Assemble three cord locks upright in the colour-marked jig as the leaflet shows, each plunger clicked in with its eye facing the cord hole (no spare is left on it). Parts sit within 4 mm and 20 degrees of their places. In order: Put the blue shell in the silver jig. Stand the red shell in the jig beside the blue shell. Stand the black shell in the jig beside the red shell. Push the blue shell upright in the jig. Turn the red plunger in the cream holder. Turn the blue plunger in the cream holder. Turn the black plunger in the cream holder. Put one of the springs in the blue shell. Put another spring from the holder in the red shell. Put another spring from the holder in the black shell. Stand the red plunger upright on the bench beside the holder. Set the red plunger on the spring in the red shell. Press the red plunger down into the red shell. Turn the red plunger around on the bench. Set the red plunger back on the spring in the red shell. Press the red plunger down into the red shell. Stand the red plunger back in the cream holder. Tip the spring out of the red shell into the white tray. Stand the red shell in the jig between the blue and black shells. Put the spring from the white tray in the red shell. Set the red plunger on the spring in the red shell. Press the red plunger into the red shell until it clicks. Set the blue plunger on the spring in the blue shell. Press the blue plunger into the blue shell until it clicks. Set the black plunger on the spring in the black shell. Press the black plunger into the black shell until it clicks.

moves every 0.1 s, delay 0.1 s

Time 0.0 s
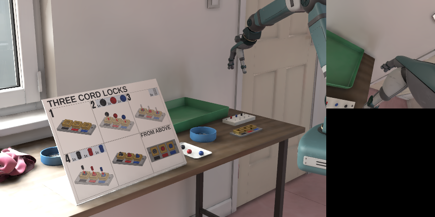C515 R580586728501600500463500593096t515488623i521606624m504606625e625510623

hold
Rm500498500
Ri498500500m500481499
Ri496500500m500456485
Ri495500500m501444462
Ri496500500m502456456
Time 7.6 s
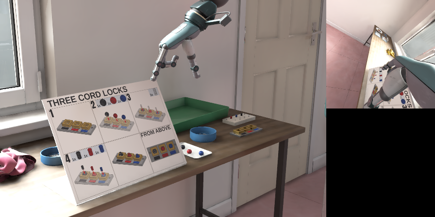C515 R509555535500600501404500471072t515488623i516605624m506544574e618479571

B432500501
B430500501
B430500500
B432500500
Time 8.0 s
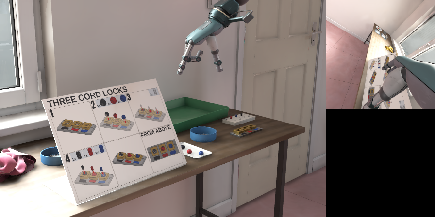C515 R527555557500600501404500471072t515488623i516605624m506544574e636479593

B435500500
B439500501
B444500501
B451500501
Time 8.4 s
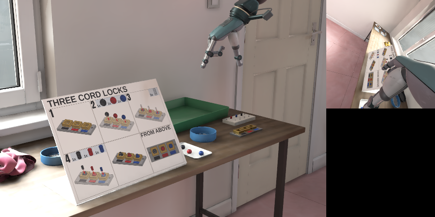C515 R547555582500600501404500471072t515488623i516605624m506544574e657479619

B460500500
B469500500
B478500500
B488500500
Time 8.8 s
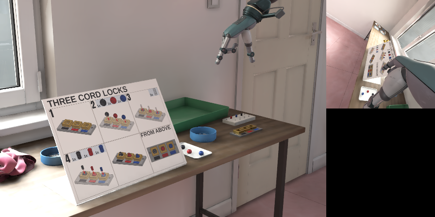C515 R556555593500600501404500471072t515488623i516605624m506544574e664479629

B497500498
B501500492
B501500482
B500500472
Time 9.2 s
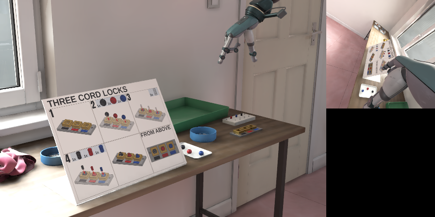C515 R557555597500600501404500472072t515488623i516605624m506544574e665479632

R500499502 B500500463
B500500455
B500500447
R500500501 B500500441
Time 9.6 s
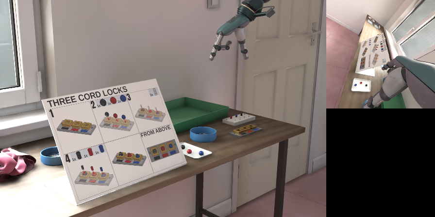C515 R552555613500600501402500482072t515488623i516605624m506544574e664479637

B500500435
B500500429
B500500424
R500500501 B500500420
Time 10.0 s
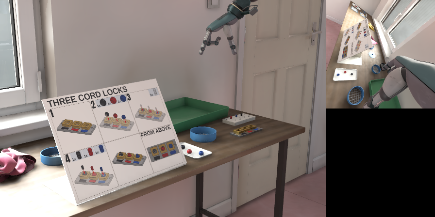C515 R547555645500600501400500501072t515488623i516605624m506544574e661479647

B500500418
B500500417
B500500417
B500500417
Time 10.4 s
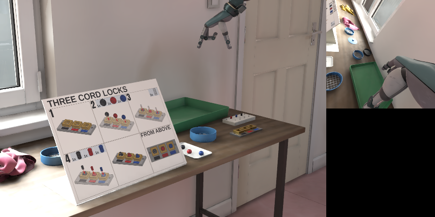C515 R551555691500600501404500528072t515488623i516605624m506544574e661479663

B500500419
B500500422
B500500426
B500500430
